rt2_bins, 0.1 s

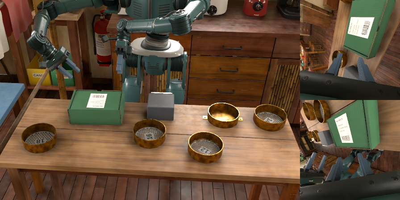R 443 -296 182, -10 67 -74, 11 -73 -68, 40. L 392 -96 192, 72 3 -69, -68 -11 -72, 40. Base. Camera 1724 286 1010, -80 -14 -58, -18 98 1

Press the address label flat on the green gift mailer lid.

1 128 128 128 128 128 128 162 128 128 128 128 128 128 162 128 128 128
